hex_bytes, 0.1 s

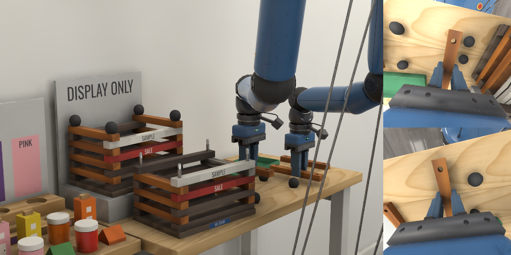R 325 494 1787, 0 100 0, -68 0 -73, 23. L 158 442 1658, 0 100 -1, -68 -1 -73, 23. Base. Camera 1323, 0 19 98, 100 1 0

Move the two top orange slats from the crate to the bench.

7FB7F283B800800800FFF7FE7D68CB7FC7FC7F9FFF800800800
